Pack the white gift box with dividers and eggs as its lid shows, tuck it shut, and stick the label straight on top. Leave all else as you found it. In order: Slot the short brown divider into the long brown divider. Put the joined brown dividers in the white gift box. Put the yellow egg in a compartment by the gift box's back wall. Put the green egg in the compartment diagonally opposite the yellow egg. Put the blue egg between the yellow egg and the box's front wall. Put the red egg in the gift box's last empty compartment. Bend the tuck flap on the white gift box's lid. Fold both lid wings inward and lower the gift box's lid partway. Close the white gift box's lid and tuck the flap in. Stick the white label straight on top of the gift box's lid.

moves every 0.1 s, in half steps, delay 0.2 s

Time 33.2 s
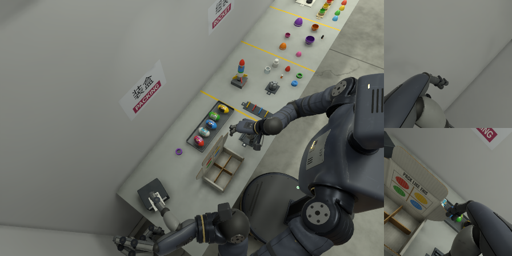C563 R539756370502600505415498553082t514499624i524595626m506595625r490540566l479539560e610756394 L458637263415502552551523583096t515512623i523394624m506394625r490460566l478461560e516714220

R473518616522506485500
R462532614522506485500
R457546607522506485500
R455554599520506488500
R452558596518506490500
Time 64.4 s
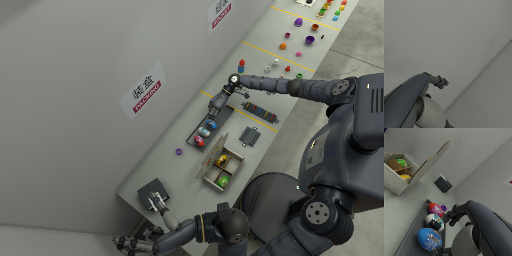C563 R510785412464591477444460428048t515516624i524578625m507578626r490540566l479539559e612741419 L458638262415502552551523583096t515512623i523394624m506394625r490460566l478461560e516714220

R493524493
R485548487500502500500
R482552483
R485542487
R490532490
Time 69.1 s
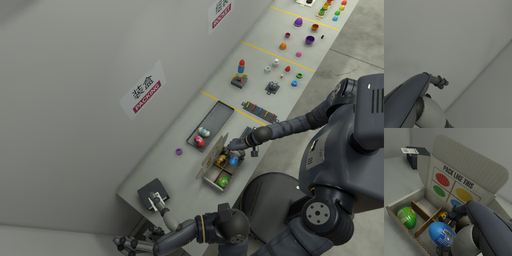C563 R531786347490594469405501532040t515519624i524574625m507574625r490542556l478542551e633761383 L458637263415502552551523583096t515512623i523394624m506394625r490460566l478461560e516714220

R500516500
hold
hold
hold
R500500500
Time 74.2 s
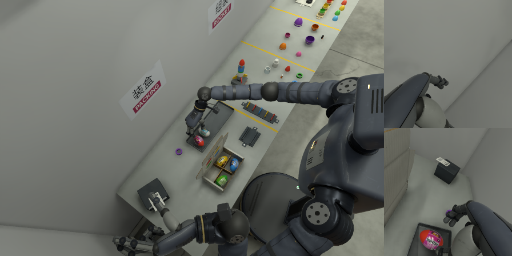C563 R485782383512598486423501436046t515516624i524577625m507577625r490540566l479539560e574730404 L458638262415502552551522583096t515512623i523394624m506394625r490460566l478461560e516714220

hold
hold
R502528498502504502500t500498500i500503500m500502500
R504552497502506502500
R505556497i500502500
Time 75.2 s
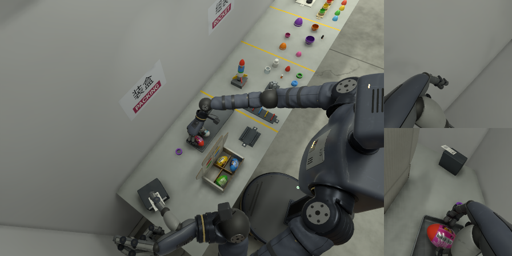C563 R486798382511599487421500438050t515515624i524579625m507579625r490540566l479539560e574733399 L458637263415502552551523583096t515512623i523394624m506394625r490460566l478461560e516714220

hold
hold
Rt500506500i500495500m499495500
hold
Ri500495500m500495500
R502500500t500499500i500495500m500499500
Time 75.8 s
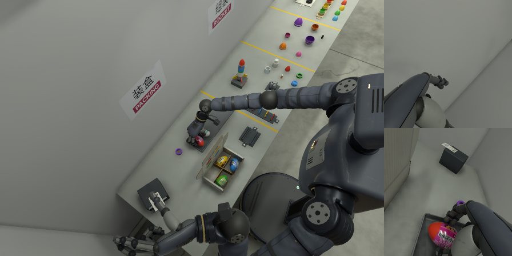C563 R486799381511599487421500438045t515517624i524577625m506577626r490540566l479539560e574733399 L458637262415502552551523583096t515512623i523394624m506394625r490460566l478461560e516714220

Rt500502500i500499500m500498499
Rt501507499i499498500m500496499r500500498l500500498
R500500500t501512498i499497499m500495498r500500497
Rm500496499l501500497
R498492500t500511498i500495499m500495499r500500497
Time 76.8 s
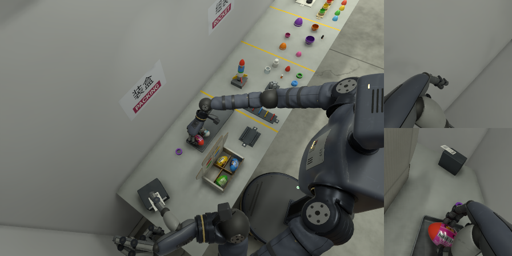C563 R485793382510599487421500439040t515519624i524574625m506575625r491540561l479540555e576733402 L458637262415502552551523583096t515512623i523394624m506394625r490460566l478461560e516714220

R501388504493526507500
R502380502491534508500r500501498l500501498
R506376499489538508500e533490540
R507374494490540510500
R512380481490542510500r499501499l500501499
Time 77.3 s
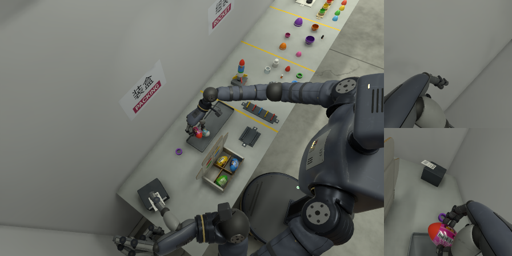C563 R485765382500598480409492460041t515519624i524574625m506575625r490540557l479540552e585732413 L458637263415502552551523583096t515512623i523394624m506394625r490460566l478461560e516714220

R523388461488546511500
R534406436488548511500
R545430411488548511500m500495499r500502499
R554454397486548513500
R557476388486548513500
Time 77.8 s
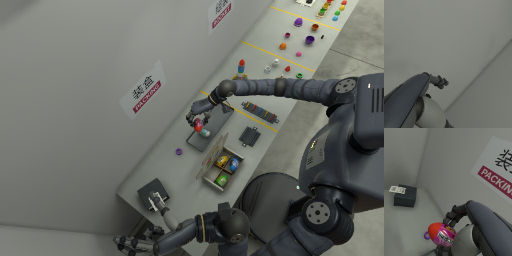C563 R491736371479595475402479502041t515519624i524574625m506575625r490541556l478541551e589735412 L458637263415502552551523583096t515512623i523394624m506394625r490460566l478461560e516714220

R558494384488548511500e484548413
R558508384488548511500e481540408
R554526387488548513500e493542397
R549550392488546511500e510544390
R536576415488544511500e530542406
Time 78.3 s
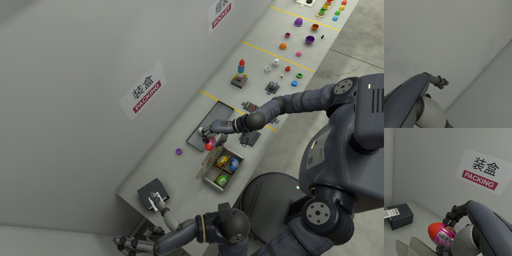C563 R506732342456587478417471548041t515519624i524574625m506575625r490543556l478541551e586748389 L458637262415502552551523583096t515512623i523394624m506394625r490460566l478461560e516714220

R515602452490542510500e544536436
R495618485492538510500e549530459
R485624505491534508500e543522471
R482616512491530508500e532514479
R484600511495522505500e521508483
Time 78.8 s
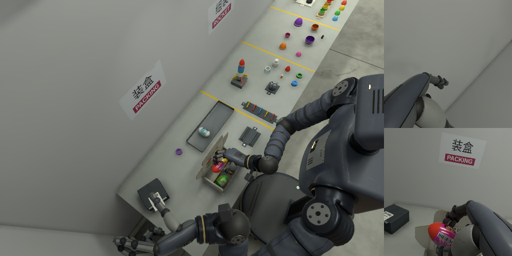C563 R510757327441580490446470579041t515519624i524574625m506575625r490543556l478541551e597758372 L458637262415502552551523583096t515512623i523394624m506394625r490460566l478461560e516714220

R489570508496512503500e512506489
R497530505
R500506502
R500498502500500500500
hold
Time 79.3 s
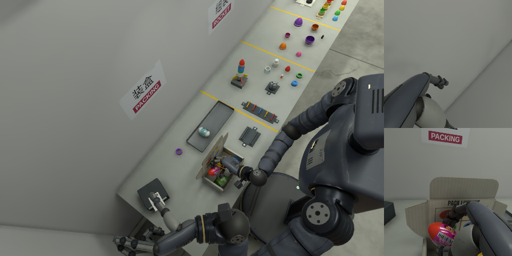C563 R507776330437578496459472587041t515519624i524574625m506575625r490543556l478541551e600759370 L458637262415502552551523583096t515512623i523394624m506394625r490460566l478461560e516714220

R496514503498500500500
R491540508496498503500
R490556512495498503500
R494554509
R498544502498498500500e503500505
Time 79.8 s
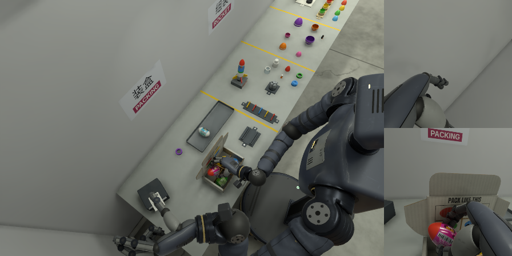C563 R505782331437577494459473587041t515519624i524574625m506575625r490543556l478541551e602759371 L458637262415502552551523583096t515512623i523394624m506394625r490460566l478461560e516714220

R502534500e501500504
R500522500e500500502
R500510500
hold
hold
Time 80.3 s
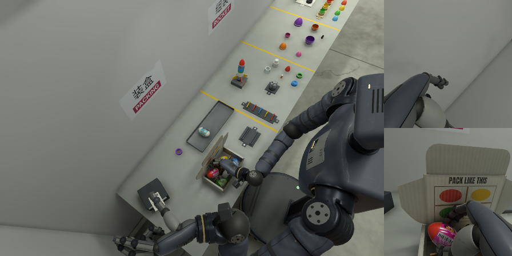C563 R505791332436577492458474587040t516519624i524574625m506575626r490543556l478541551e602759371 L458637262415502552551523583096t515512623i523394624m506394625r490460566l478461560e516714220

hold
Rt500505499i500498499m500497499 Lt500492501i500511501m500508500
Rt499500500i500499500m500499500 Lt500488501i500515501m500512500
R500502500t500498500i500501500m500501500 Lt500488501i501513500m500512500
Rt500497500i500502500m500503500 Lt500488500i501511500m500512500
Ri500502500m500502500 Lt500487500i500512500m500512500
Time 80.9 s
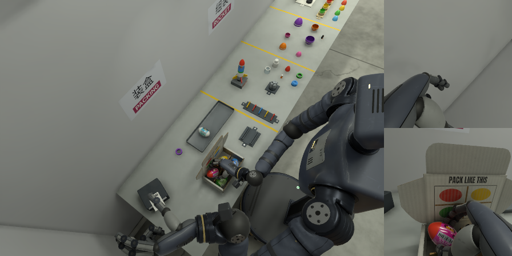C563 R505791332436577492458474587042t516519624i524575625m506576626r490543556l478541551e603759371 L458637262415502552551523583083t515503624i523407625m506403625r490460566l478461560e516714220

Lt500487500i500513500m500512500
Lt500488500i500512500m500512500
Rt499497500 Lt500489500i500512500m500512500
Rm500502500 Lt500490500i500512500m500512500
Rt499496500 Lt500491500i500512500m500512500
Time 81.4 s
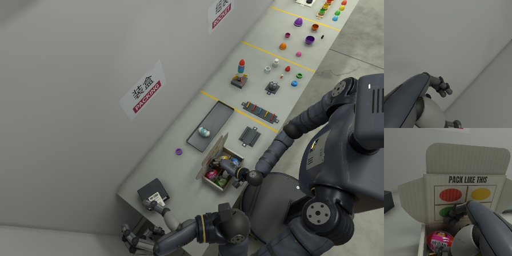C563 R505791332436577492458474587044t517518624i524577625m506577626r490543556l478541551e603760371 L458637262415502552551523583046t515485624i524425625m506421625r490460566l478461560e516714220

Lt500490500i500511500m500512500
Rt498496501 Lt500490500i500506500m500511500
Lt500490500i500504500m500506500
Rt498496501 Lt500496500i500501500m500503500
Rm500502500 Lt500500499i500501500
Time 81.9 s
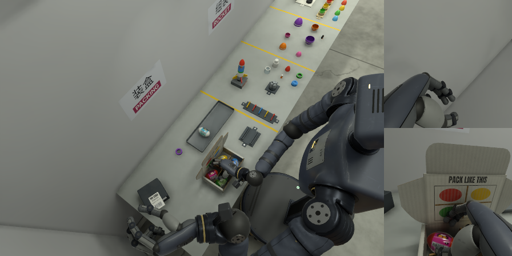C563 R505791332436577492458474587045t516517624i524577625m506578625r490543556l478541551e603759371 L458637262415502552551523583014t515470625i524441626m506440626r490460566l478461560e516714220

Rt498495500 Lt500496499i499503499m500503499r500499499l500500499
R500498500 L500494520498504498500t500498500i500500499m501501500r500499500
R500490500 L503482555496510499500i500499500
R500482500 L507474586491516498500m500499500
R500476500t500501500m500499500 L512474610487522497500
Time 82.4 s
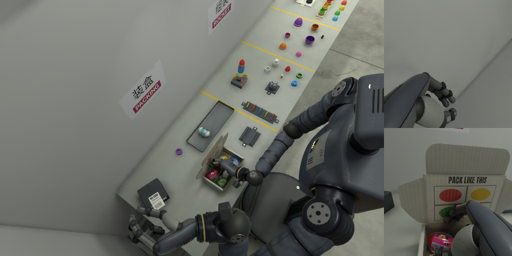C563 R505791331436577492458474587048t515515625i524577625m506579625r490543556l478541551e603760371 L459636266416503554553523581007t515465624i523443625m506443625r490460566l478461559e513711223

R502470502498500500500t501503500 L519484621485526497500e461464559
R504464501496500499500 L522500620485528497500e470476555
R511454504494498493500m500499500r500498504l500500503 L530526606485530495500e484500544
R520444510492496489500r500499504l500499503 L535554593483532495500e499524525
R530436516487494486500t500501500r500498507l501498506 L540578574481534496500e517544494
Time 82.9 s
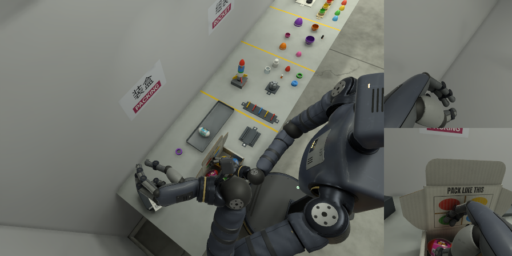C563 R506783331437577490457476587047t515515625i524577625m506578625r490543556l478541551e603759372 L463634297430514570570530564009t515465624i524441625m506442625r490459566l478461559e504704238

R535432521482494483500i499500500l500499503 L541596551481536496500e536558464
R538428525480492484500r500500504 L541606528481536496500e553562438
R540430525479488486500r500500502l500500502 L537612511480536494500e567558419
R541432528477484488500r500500502 L535614501480538494500
R541434532476482493500 L534616497478540494500
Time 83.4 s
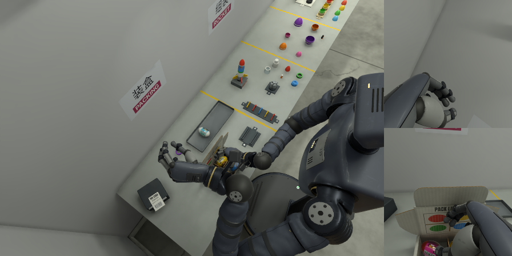C563 R515765336450583474449496586046t515516625i523577625m506578625r490541564l478540556e606759380 L475659313457531585588536532009t515465624i524441625m506442625r490459566l478461559e515719227

R538436537478480502500r500500502l500500502e528492556 L534616497478538494500
R537440543482478514500e541488571 L536616497478538494500
R531446553488478519500l501500501e557482580 L534616497478538494500
R525452562492478522500 L532616498478538492500
R512464571497480523500 L533618499478538492500
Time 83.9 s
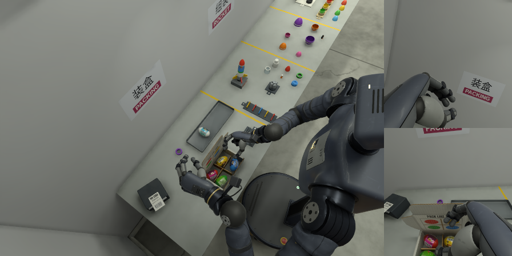C563 R526747346456574450434510574046t515516625i523577625m506578625r490541566l478540559e616756396 L486692312491550586594533491009t515465624i524441625m506442625r490459566l478461559e538723204

R500482578501484524500 L535618499480538494500
R488496580503486524500 L535618499481538496500e511464475
R479506578502488520500 L534618497479536496500e500484492
R472516555501492516500 L534618497480534494500
R471526516502496510500 L535618499480534494500
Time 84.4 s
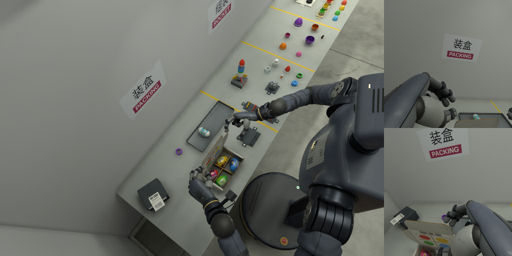C563 R527740366450564442421495562046t515516625i523577625m506578625r490541566l479540559e635744417 L497725311523565573586522453009t515465624i524441625m506442625r490459566l478461559e545714195

R476524491501498506500 L535616499483532495500
R488512490 L536616499483530497500
L538618498483530497500
L539618500485528497500
L533610501487522498500
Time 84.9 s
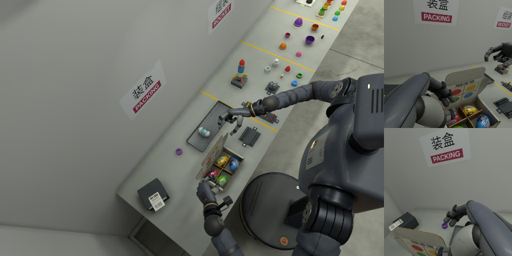C563 R521745369448561441420489559046t515516625i523577625m506578625r490541566l479540559e636745416 L507758310545574551568508427009t515465624i524441625m506442625r490459566l478461559e545725201

L522598500489516498500
L512570498494510499500
R500500498 L506530499
hold
L500498500498500500500
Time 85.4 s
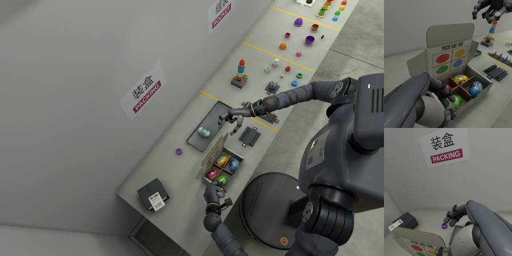C563 R521745369448561441420489559046t515516625i523577625m506578625r490541566l479540559e636745416 L514783309554576536556500417009t515465624i524441625m506442625r490459566l478461559e547734208

hold
hold
L500500500
R498502498t500505500i500496500m500496500 L500502500
R485514489i500495500m500490500 L500512500
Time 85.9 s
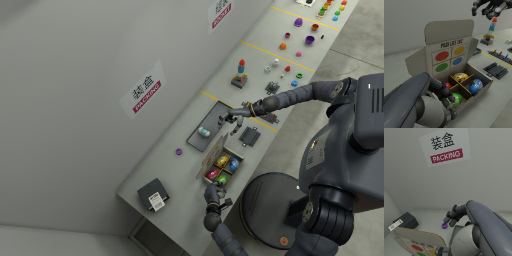C563 R521745369448561441420489559046t515516625i523577625m506578625r490541566l479540559e636745416 L514783309554577535555500417009t515465624i524441625m506442625r490459566l478461559e546734208

R473528477500500498500t500505500m500495500 L498522500
R470530471t500505500i500495500m500495500 L496524501
R474526475t500505500i500495500m500497500 L496520501
R483522479t500501500i501500500m500499500e486514480 L500518500
R489518484t500506499i500498500m500497499r500500499e489508486 L502516500
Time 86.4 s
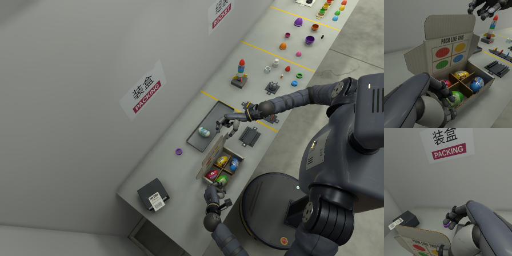C563 R516750364448561440420490559032t516523625i523570625m506570625r490541566l479540559e630750410 L513787309554576536555500417009t515465624i524441625m506442625r490459566l478461559e547736210

R494508491t499501500i501500500m500499500r500499500
Rt500505499i500497500m500497500r500500499 L502508498500502500500m500499501
Rt500499500i500499500m500500501r500499500
Lm500498502
Rt500503500i500496500m500496500
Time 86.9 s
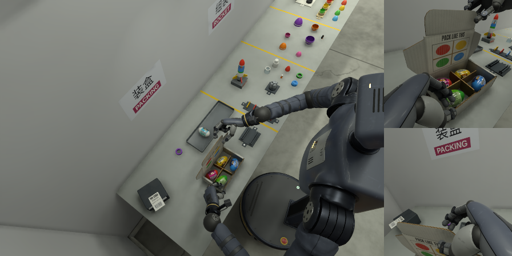C563 R514753361448561441420490559025t515528624i524568625m506566625r490540566l479540559e629751408 L513789309554576536555501417008t515465624i524441625m506443624r490459566l478461559e547737210

Ri500495500m500494499
Rt500504500i500495500m500494499 Lm500497502
Rt500504500i500495500m500495500r500501500
Ri500495500m500496500 Lm500497503
Rt499504500i500495500m500496500
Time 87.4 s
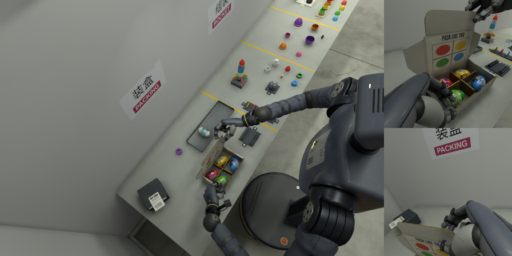C563 R514753361448561441420490559015t516531624i524562625m506560625r490540566l479540559e629751408 L513789309554576536555501417008t515465624i524441625m506443624r490459566l478461559e547737210

Rt499504500i500495500m500495500 Lm500496503
Rt500504500i500495500m500495500
Rt500504500i500494500m500495500
Rt500504500i500495500m500496500 Lm500495502
R500502500503500504500t500502500
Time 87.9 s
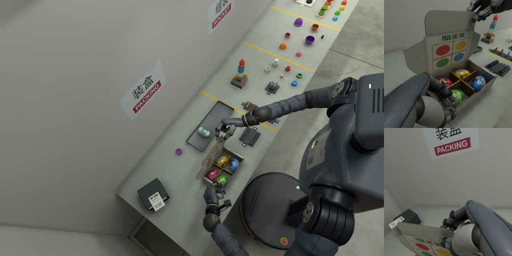C563 R514753361448561441420490559002t515537624i524554626m506553625r490540566l479540559e629751408 L513789309553576536555501417008t515465624i524441625m506443625r490459566l478461559e547737210

R505504495512502518500t501505498i499497498m500498498r500500499
R514506487523502534500t501511496i498495497m500496497r500500497l500500498 Lm499495503
R517506484529500541500t501515495i498493497m499495497
R518508486531500543500t501513495r500500497l500500497 Lm499494503
R516512487531502543500i497491497r500500497
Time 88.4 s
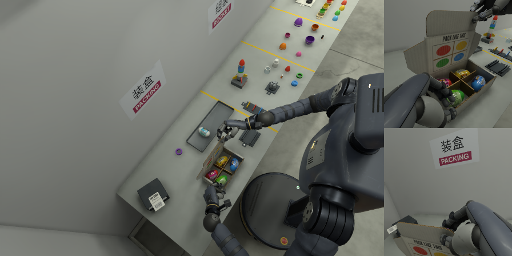C563 R516753360435557450425464556000t516539624i524554626m506551624r490540564l479540558e638755400 L513789309554576536555501416008t515465624i524441625m506442625r490459566l478461559e547737210

R514516487533502542500t500512496i497489496r500500497l501501498
R512520487533500542500t499511496i497488495r500500497l501501498 Lm500494503
R512526487533500540500
R510536488533500540500t497511496i497489496r500500497l500500498 L500510500
R506544491533500540500
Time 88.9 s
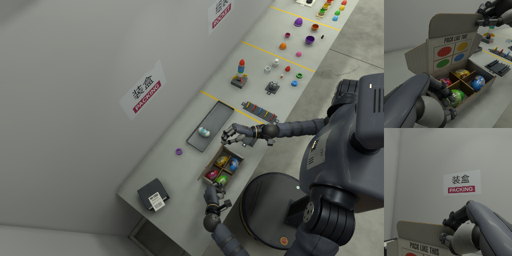C563 R520755357415539464449424539000t518540623i525557627m505550624r490540560l479541554e651760367 L513789309553576536555501416009t515465624i524441625m506442625r490459566l478461559e547737210

R503550493532500538500t494507497i497486495r500501498l500500498e465502430 Lm501495503
R496552499530502539500t497507497i497486495m500494497l500501498e460508484
R490548502527502533500e458512513
R489540504522502526500i497488496r499501499e462512524
R493526504513500514500t499508497i498491497m500488495 Lm500494503
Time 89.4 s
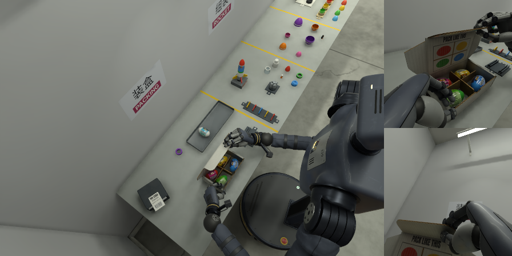C563 R521762356405513473483403514000t518543622i525556626m506557627r491541557l479541552e644761351 L513789309553576536555501417008t515465624i524441625m507442625r490459566l478461559e547737210

R494514501504500501500
R496506501496500493500t500510496r500501499
R498502500489500484500e523496512
R496492501479500469500e543494532 Lm499494503
R496484499471500457500e552492543
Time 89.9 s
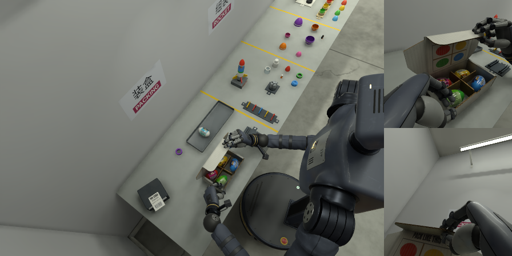C563 R521763356404511473486402512000t517542623i525555626m507558627r490542556l478542551e643762354 L513789309553576536555501417008t515465624i524441625m507442625r490459566l478461559e547737210

R496480499466498452500t501511496i498494498m499487494e545492542 Lm499493503
R492480502463498450500e528494547
R489480506463500450500 Lm500493503
R485478507466500452500
R484480509466500452500
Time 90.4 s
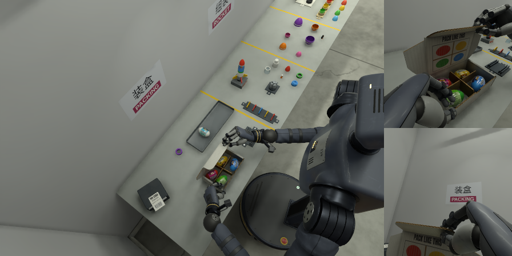C563 R520758357415540465448424539000t518542623i525555626m507556626r490543556l478542551e652760368 L513789309554576536555501416008t515465624i524441625m506442625r490459566l478461559e547737210

R484482509466500456500
R489490506480500473500 Lm500492503
R496496501494500491500
hold
hold
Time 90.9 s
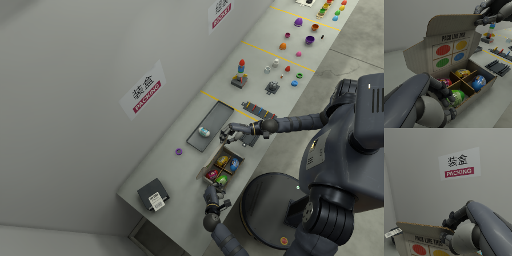C563 R518755358430554454429453553000t518541623i524555626m507554626r490543556l478542551e646760383 L513789309554576536555501416008t515465624i524441625m506443624r490459566l478461559e547737210

Lm500492504
Rt501513495i499495499m499491496
R498502502
R496502503 Lm501491504
hold
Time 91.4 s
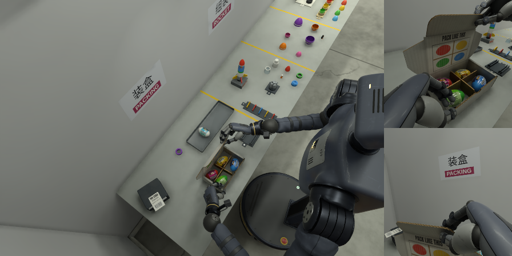C563 R518755358429554454429453553000t518541623i525555627m507555626r490543556l478542551e646760383 L513789309554576536555501416008t515465624i524441625m506442625r490459566l478461559e547737210

hold
Lm500491505
hold
Rt501514494 L498500500500500500500
hold
Lm500492503
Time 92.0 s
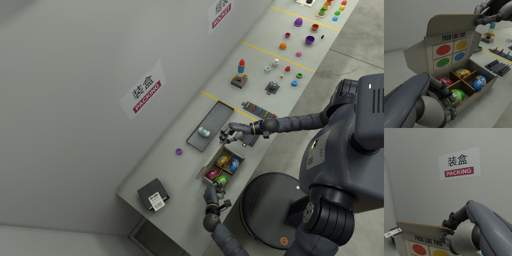C563 R518755358429554454429453553000t518541623i525555627m507555626r490543556l478542551e646760383 L513789309554576536555501416008t515465624i524441625m506442626r490459566l478461559e547736210

Rt501512495i499495498
L500500500m500494502
Lm500495501
Rt501513494i498496498 Lm500500499
Lm500506497
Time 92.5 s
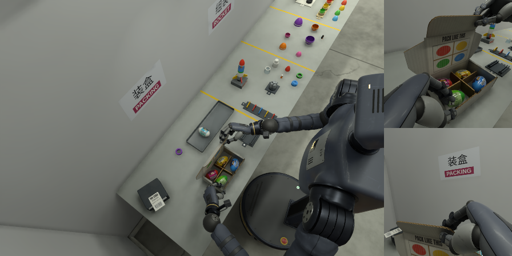C563 R518755358430554454429453553000t519542623i525555626m507554626r490543556l478542551e646760383 L513788309554576536555501416012t515465624i524441625m506434629r490459566l478461559e547736210

Lm500506497
Rt501511496i499496499m499493496 Lt500504500i500497500m500501498
Rt500504499i500498500m499497499 Lt500511500i500490500m500491499
Rt500499500i501500500m500501500 Li500490500
Rt500498500i500502500m500502500
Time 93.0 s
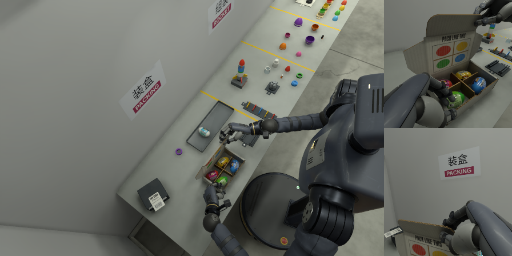C563 R518755358430554454429453553000t519542623i525556627m507554626r490543556l478542551e645760383 L513788309554576536555501416016t515469624i524438625m506437625r490459566l478461559e547736210

Rt500497500i500503500m501504500
Rt500497500i499505500m500504500
Rt498487501i499512500m500512500r500498503l500499503
Rt497487501i499509499r500498506
Rt497491501m500507499r500498506l501497504
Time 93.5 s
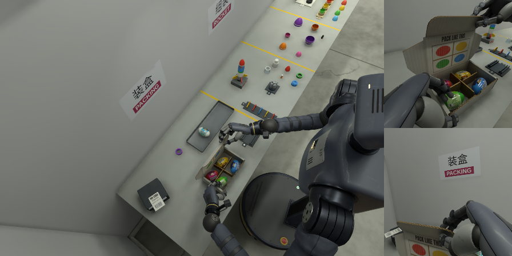C563 R518755358430554454429453553012t518535623i524562627m507561626r490542557l478541552e645760383 L513788309554576536555501416030t515476624i524431625m507430625r490459566l478461559e547736210

Rt498498500i500501499r500500503l500499504
Rt499500500r500500502l500499504
Rr500500502
R502500500r500500502
R509496506r500500502l501500502 L500494500
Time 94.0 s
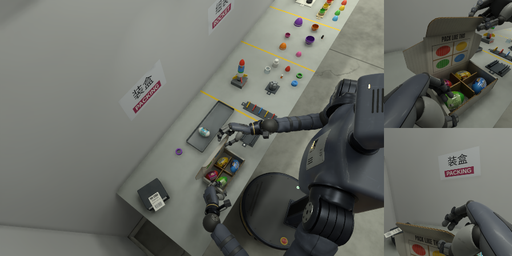C563 R518755358430554454429453553026t515526624i524568625m507568625r490540563l478539558e646760383 L513788309554576536555501416030t515476624i524431625m507430625r490459566l478461559e547736210

R519490514r500500502 L500484500500496500500
R529486521498502498500 L485474499502486498500
R536482527495506497500 L469466496504474497500
R542482547488520492500 L448466494505458497500
R544486565480534484500 L431470494509444496500
